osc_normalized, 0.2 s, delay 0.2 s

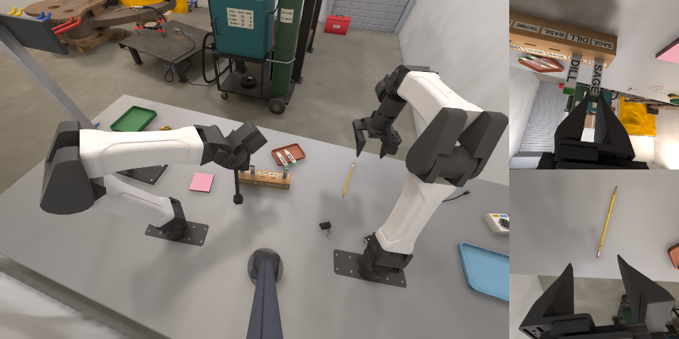R 396 -297 121, -4 -2 -100, -9 100 -2, 75. L 286 130 107, 70 3 -71, -4 100 0, 15. Camera -89 13 634, 56 11 -82, 19 -98 0

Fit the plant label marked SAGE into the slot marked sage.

[0.000, 0.000, 0.000, 0.000, 0.000, 0.000, -1.00, 0.006, -0.001, -0.002, -0.002, -0.007, 0.002, 0.67]
